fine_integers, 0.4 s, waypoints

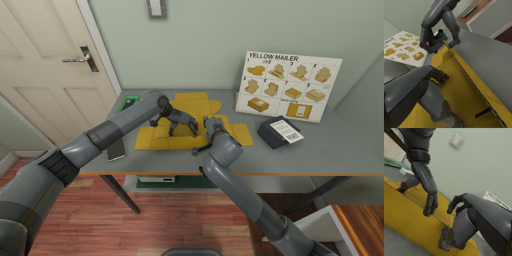R 550 -68 71, 42 4 -90, 90 4 43, 21, tips 19 21 108, 26 74 109, 6 44 75, -13 40 67. L 602 42 16, 4 -3 -100, -11 99 -3, 96, tips 17 11 122, 29 -106 123, 6 -107 124, -18 -107 121. Base. Head 0 47. Camera 124 1 555, 69 0 -73, 0 -100 0
55042,-6838,7059,19371,20419,4772,2137,1938,2104,10833,2645,7400,10907,560,4382,7487,-1311,4031,6686,60215,4213,1579,-1671,30970,-504,9600,1653,1117,12158,2906,-10603,12347,560,-10682,12431,-1799,-10701,12099,0,0,0,-3,8202

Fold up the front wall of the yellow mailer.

59666,-8233,4091,20613,21727,2545,2469,1633,1828,10954,2655,7411,10912,560,4383,7524,-1312,4032,6719,59674,4368,-833,-1332,31308,80,8644,2150,843,12243,2906,-10597,12349,560,-10343,12659,-1799,-10703,12099,-10,0,-8,-7,8202
